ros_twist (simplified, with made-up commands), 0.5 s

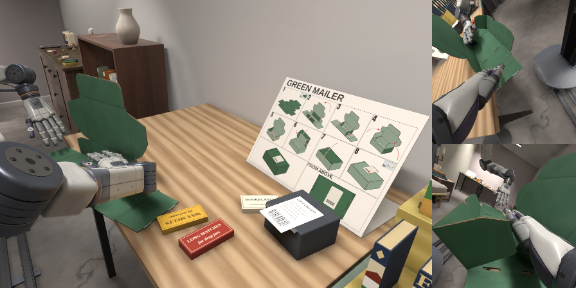R 403 -140 810, -17 52 -84, 6 85 52, 28, tips 55 104 75, 27 143 97, 4 150 106, -18 145 97, -40 123 85. L 330 254 846, -2 14 -99, -15 98 14, 28, tips 55 -104 74, 26 -141 100, 5 -153 102, -18 -145 97, -39 -122 85. Base. Camera 209 -900 1293, 56 70 -44, 78 -63 0

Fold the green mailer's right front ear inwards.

right_twist: {linear: {x: 0.000, y: 0.000, z: 0.000}, angular: {x: 0.00, y: 0.00, z: 0.00}}
right_gripper: {position: 0.028}
right_thumb: {thumb_x: 0.000, thumb_y: 0.000, thumb_z: 0.000}
right_index: {index_x: 0.000, index_y: 0.000, index_z: 0.000}
right_middle: {middle_x: 0.000, middle_y: 0.000, middle_z: 0.000}
right_ring: {ring_x: 0.000, ring_y: 0.000, ring_z: 0.000}
right_little: {little_x: 0.000, little_y: 0.000, little_z: 0.000}
left_twist: {linear: {x: -0.209, y: -0.061, z: -0.012}, angular: {x: -0.02, y: 0.00, z: 0.15}}
left_gripper: {position: 0.028}
left_thumb: {thumb_x: 0.000, thumb_y: 0.000, thumb_z: 0.000}
left_index: {index_x: 0.000, index_y: 0.000, index_z: 0.000}
left_middle: {middle_x: 0.000, middle_y: 0.000, middle_z: 0.000}
left_ring: {ring_x: 0.000, ring_y: 0.000, ring_z: 0.000}
left_little: {little_x: 0.000, little_y: 0.000, little_z: 0.000}
cmd_vel: {linear: {x: 0.000, y: 0.000}, angular: {z: 0.000}}
